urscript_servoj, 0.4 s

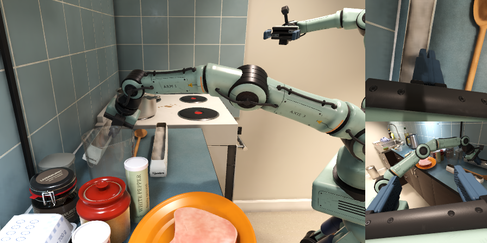R joints 20 7 20 88 59 98 77, 318 -83 1261, -19 98 -11, 98 20 1, 94. L joints 33 46 16 38 -9 49 97, 593 502 959, 60 1 -80, -62 -62 -48, 3. Torso joints 309. Camera -114 935 1274, 64 -70 -33, -74 -68 0
servoj([0.3464, 0.1282, 0.3448, 1.5311, 1.0355, 1.7150, 1.3439]) # right
rq_move(0) # right
servoj([0.5710, 0.8089, 0.2821, 0.6588, -0.1567, 0.8603, 1.6903]) # left
rq_move(248) # left
set_torso([0.309])

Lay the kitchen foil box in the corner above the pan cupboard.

servoj([0.5747, 0.8534, 0.2824, 0.6191, -0.1522, 0.8549, 1.6730]) # left
rq_move(254) # left
